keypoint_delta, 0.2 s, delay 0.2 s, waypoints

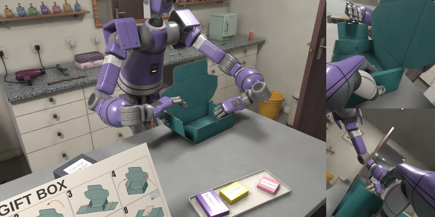R 33 503 974, 57 72 39, 59 -69 41, 82, tips 15 1 125, 21 98 125, 4 98 125, -13 98 122. L 260 590 1149, -34 76 56, 88 4 48, 3, tips 17 -49 121, 19 -68 125, 4 -67 124, -13 -65 121. Base. Camera 1467, -1 44 90, 100 3 0

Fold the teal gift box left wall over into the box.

R499500496502497503497503499t500498500i500496501m500497500r500497500 L502512497492492507500493511t505468478i500522492m501508498r501504499 B500500500
